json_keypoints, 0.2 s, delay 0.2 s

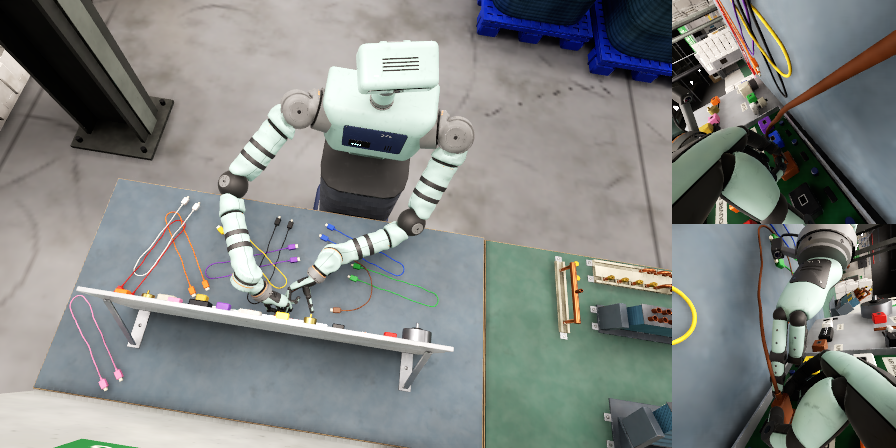R 625 -207 58, 48 -1 -88, -3 100 -3, 6, tips 15 26 91, 15 52 91, 5 38 53. L 603 -152 62, 94 7 -34, -8 100 0, 61, tips 13 11 103, 13 -90 104, 5 -37 62. Base. Camera 758 -73 1290, -36 0 -93, -15 99 6
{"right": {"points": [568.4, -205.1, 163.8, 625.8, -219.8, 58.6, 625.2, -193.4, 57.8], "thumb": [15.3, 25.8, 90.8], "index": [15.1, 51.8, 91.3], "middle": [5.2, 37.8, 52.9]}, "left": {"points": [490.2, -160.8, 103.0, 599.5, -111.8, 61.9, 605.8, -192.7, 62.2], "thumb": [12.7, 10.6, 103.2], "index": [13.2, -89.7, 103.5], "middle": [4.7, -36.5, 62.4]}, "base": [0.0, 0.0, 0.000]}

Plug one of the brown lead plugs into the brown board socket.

{"right": {"points": [571.8, -205.0, 163.2, 629.1, -216.6, 57.9, 628.6, -196.6, 57.4], "thumb": [17.3, 47.1, 77.4], "index": [19.6, 32.0, 76.8], "middle": [5.2, 37.9, 52.8]}, "left": {"points": [503.2, -158.4, 103.0, 611.9, -108.2, 61.8, 619.1, -188.9, 62.0], "thumb": [12.7, 10.3, 103.3], "index": [12.6, -89.4, 103.7], "middle": [4.7, -36.5, 62.3]}, "base": [0.1, -0.1, 0.000]}
